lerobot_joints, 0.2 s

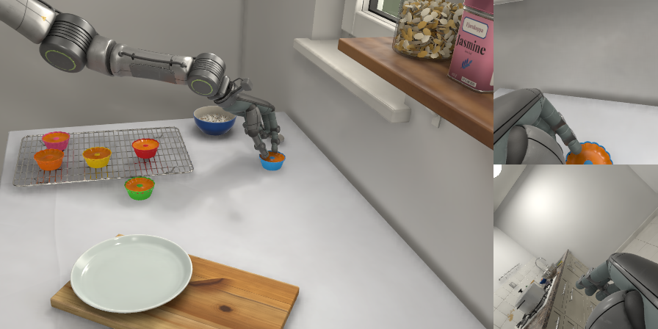R joints -13 55 125 -23 -42 162, 577 -536 330, 93 35 -7, 35 -94 1, 114, tips 18 -13 147, 25 124 148, 5 125 149, -15 125 145, -33 123 122. L joints 28 39 54 5 -55 85, 737 705 45, 42 -7 -91, -17 -99 0, 10, tips 18 -36 148, 18 -75 149, 8 -52 89, -12 -48 79, -25 -47 71. Torso joints 784. Camera 1208 -381 629, -39 79 -47, 88 46 5
{"right_j1.pos": -12.8, "right_j2.pos": 55.1, "right_j3.pos": 124.6, "right_j4.pos": -22.6, "right_j5.pos": -42.3, "right_j6.pos": 162.1, "right_grip.pos": 100, "right_thumb_x.pos": 17.8, "right_thumb_y.pos": -12.6, "right_thumb_z.pos": 147.0, "right_index_x.pos": 25.1, "right_index_y.pos": 124.1, "right_index_z.pos": 148.4, "right_middle_x.pos": 4.7, "right_middle_y.pos": 124.6, "right_middle_z.pos": 149.1, "right_ring_x.pos": -14.9, "right_ring_y.pos": 125.1, "right_ring_z.pos": 144.7, "right_little_x.pos": -33.4, "right_little_y.pos": 122.9, "right_little_z.pos": 122.4, "left_j1.pos": 28.2, "left_j2.pos": 38.9, "left_j3.pos": 54.0, "left_j4.pos": 5.3, "left_j5.pos": -54.8, "left_j6.pos": 85.2, "left_grip.pos": 8, "left_thumb_x.pos": 17.7, "left_thumb_y.pos": -36.1, "left_thumb_z.pos": 148.1, "left_index_x.pos": 18.1, "left_index_y.pos": -75.3, "left_index_z.pos": 149.0, "left_middle_x.pos": 7.6, "left_middle_y.pos": -51.9, "left_middle_z.pos": 88.5, "left_ring_x.pos": -11.5, "left_ring_y.pos": -48.1, "left_ring_z.pos": 78.9, "left_little_x.pos": -25.2, "left_little_y.pos": -46.6, "left_little_z.pos": 70.7, "t1.pos": 784.5}

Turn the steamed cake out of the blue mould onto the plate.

{"right_j1.pos": -12.9, "right_j2.pos": 55.2, "right_j3.pos": 124.7, "right_j4.pos": -22.6, "right_j5.pos": -42.3, "right_j6.pos": 162.2, "right_grip.pos": 100, "right_thumb_x.pos": 17.7, "right_thumb_y.pos": -12.6, "right_thumb_z.pos": 147.0, "right_index_x.pos": 25.1, "right_index_y.pos": 124.1, "right_index_z.pos": 148.4, "right_middle_x.pos": 4.7, "right_middle_y.pos": 124.6, "right_middle_z.pos": 149.1, "right_ring_x.pos": -14.9, "right_ring_y.pos": 125.1, "right_ring_z.pos": 144.7, "right_little_x.pos": -33.4, "right_little_y.pos": 122.9, "right_little_z.pos": 122.4, "left_j1.pos": 26.6, "left_j2.pos": 39.7, "left_j3.pos": 58.3, "left_j4.pos": 5.3, "left_j5.pos": -56.4, "left_j6.pos": 88.6, "left_grip.pos": 15, "left_thumb_x.pos": 17.8, "left_thumb_y.pos": -30.1, "left_thumb_z.pos": 148.1, "left_index_x.pos": 18.1, "left_index_y.pos": -81.3, "left_index_z.pos": 149.0, "left_middle_x.pos": 7.5, "left_middle_y.pos": -52.2, "left_middle_z.pos": 88.0, "left_ring_x.pos": -11.6, "left_ring_y.pos": -48.1, "left_ring_z.pos": 79.1, "left_little_x.pos": -24.7, "left_little_y.pos": -46.6, "left_little_z.pos": 70.0, "t1.pos": 784.5}
